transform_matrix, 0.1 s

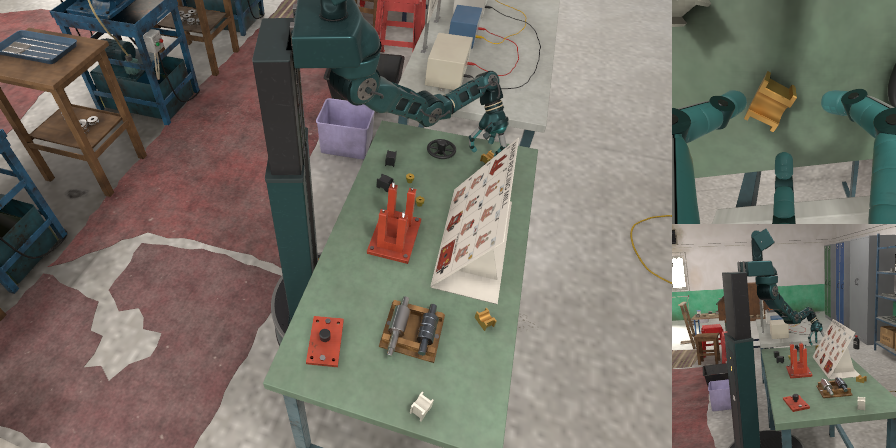R 557 252 51, 0 0 -100, -54 84 0, 73, tips 0 -45 153, 39 22 152, -38 22 152. Base. Camera 70 -1151 1233, -3 66 -75, 100 2 -2
matrix: -0.840 -0.543 0.005 0.557 -0.543 0.840 0.001 0.252 -0.005 -0.002 -1.000 0.051; gripper: 0.073; thumb: 0.000 -0.045 0.153; index: 0.039 0.022 0.152; middle: -0.038 0.022 0.152
base: 0.000 0.000 0.000

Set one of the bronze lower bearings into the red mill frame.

matrix: -0.837 -0.546 0.004 0.557 -0.546 0.837 0.001 0.253 -0.004 -0.002 -1.000 0.032; gripper: 0.072; index: 0.038 0.022 0.153
